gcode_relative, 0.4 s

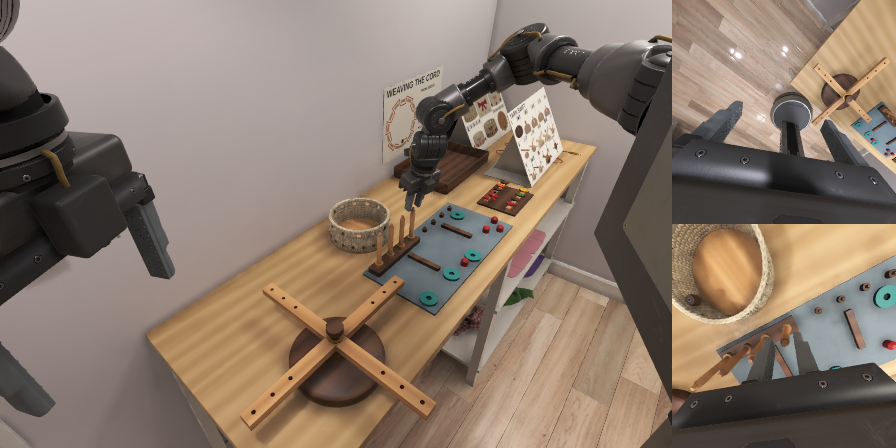R 431 -589 954, 15 -14 -98, -66 -75 1, 27. L 587 236 1352, 0 0 -100, 0 -100 0, 110. Camera 367 357 1552, 25 -78 -58, -96 -28 -5

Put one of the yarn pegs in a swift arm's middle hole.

T1 G91 G1 X0.2 Y0.3 Z-26.8
